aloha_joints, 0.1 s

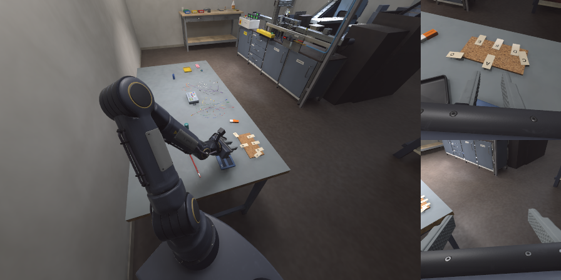R joints 36 -33 -15 133 60 53 73, 323 -332 295, 91 25 -34, 27 -96 2, 110. L joints 49 20 26 135 146 30 -19, 471 267 89, 84 -21 -50, -27 -96 -6, 31. Torso joints 496. Camera 32 51 658, 52 43 -74, 64 -77 0
[0.849, 0.354, 0.461, 2.357, 2.556, 0.524, -0.332, 0.28, 0.622, -0.581, -0.263, 2.317, 1.040, 0.928, 1.270, 1.00, 0.496]

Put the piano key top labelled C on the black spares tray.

[0.595, 0.396, 0.334, 2.345, 2.836, 0.544, -0.478, 0.28, 0.622, -0.580, -0.263, 2.316, 1.039, 0.930, 1.271, 1.00, 0.496]
